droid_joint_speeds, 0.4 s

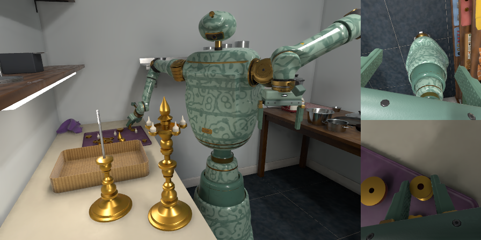R joints 74 112 -136 103 12 -50 -22, 94 -725 41, 13 -69 -71, -98 -18 0, 31. L joints 25 124 -21 144 134 -78 95, 256 364 284, -1 0 -100, 57 -82 0, 110. Torso joints 357. Base. Camera 1003 593 523, -71 -64 -28, -66 75 -3

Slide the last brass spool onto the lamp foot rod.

[-0.38, 0.25, 0.72, 0.56, 0.40, -0.22, -0.47, 0.81, -0.01, 0.00, 0.01, 0.00, 0.00, 0.00, 0.01, 0.00, 0.000, 0.000, 0.000, 0.000]
